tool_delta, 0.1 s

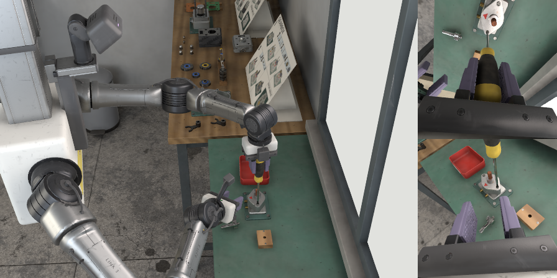R 26 1125 1120, 49 42 76, 84 0 -54, 36. L 111 1074 1213, -1 100 0, 98 1 22, 29. Base. Camera 1280, -2 62 78, 100 4 0

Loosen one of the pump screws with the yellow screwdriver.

R500500500 L499501503499500441471 B500500500
